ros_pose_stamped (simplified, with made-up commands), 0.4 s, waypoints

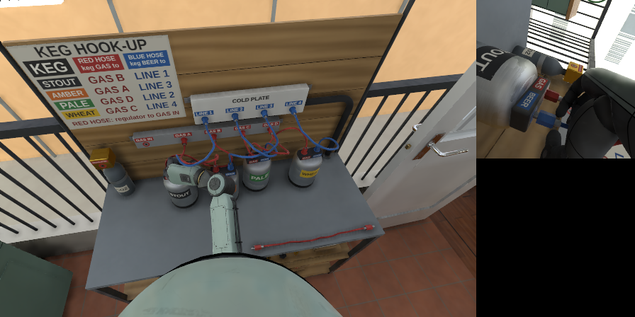R 674 170 239, 92 16 -35, -17 99 1, 13, tips 22 34 128, 23 79 131, 8 52 89, -13 48 83. Base. Camera 106 -6 946, 63 -5 -78, -9 -100 0
pose: {position: {x: 0.6743, y: 0.1700, z: 0.2394}, orientation: {x: -0.067, y: 0.820, z: 0.053, w: 0.566}}
gripper: {position: 0.0128}
thumb: {thumb_x: 0.0221, thumb_y: 0.0339, thumb_z: 0.1283}
index: {index_x: 0.0231, index_y: 0.0790, index_z: 0.1306}
middle: {middle_x: 0.0083, middle_y: 0.0525, middle_z: 0.0893}
ring: {ring_x: -0.0133, ring_y: 0.0483, ring_z: 0.0827}
base: {forward: 0.0000, left: 0.0000, turn_left: 0.000}

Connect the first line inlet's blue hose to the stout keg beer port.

pose: {position: {x: 0.6744, y: 0.1697, z: 0.2437}, orientation: {x: -0.068, y: 0.820, z: 0.051, w: 0.566}}
gripper: {position: 0.0093}
thumb: {thumb_x: 0.0221, thumb_y: 0.0368, thumb_z: 0.1285}
index: {index_x: 0.0232, index_y: 0.0752, index_z: 0.1305}
middle: {middle_x: 0.0083, middle_y: 0.0528, middle_z: 0.0888}
ring: {ring_x: -0.0133, ring_y: 0.0483, ring_z: 0.0808}
base: {forward: 0.0003, left: 0.0000, turn_left: 0.000}
